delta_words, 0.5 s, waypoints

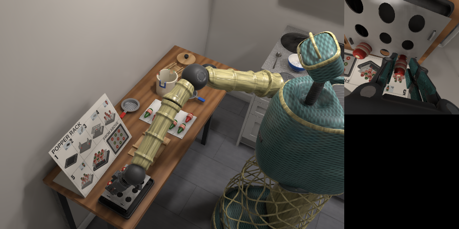R -176 1356 781, -44 86 25, -49 0 -87, 32. Base. Camera 1464, 5 74 67, 100 -6 0

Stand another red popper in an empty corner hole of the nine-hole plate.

R right 1 down 14 near 1 tipaway 0 open 8 B500500500
